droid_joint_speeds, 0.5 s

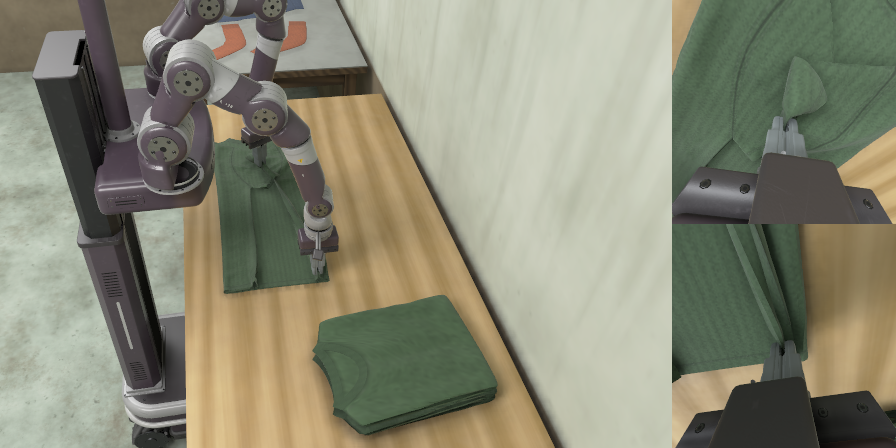R joints 7 25 84 53 0 18 -97, 379 -227 832, 0 0 -100, 100 0 0, 5. L joints 12 42 43 111 -1 -15 107, 283 237 848, -1 0 -100, 88 48 -1, 5. Torso joints 820. Base. Camera 168 -1293 1955, 17 73 -67, 98 -20 4

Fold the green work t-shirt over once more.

[0.00, 0.04, 0.00, -0.02, 0.00, -0.01, 0.00, 0.93, 0.01, 0.11, 0.02, -0.09, -0.01, -0.03, 0.10, 0.93, 0.000, 0.000, 0.000, 0.000]
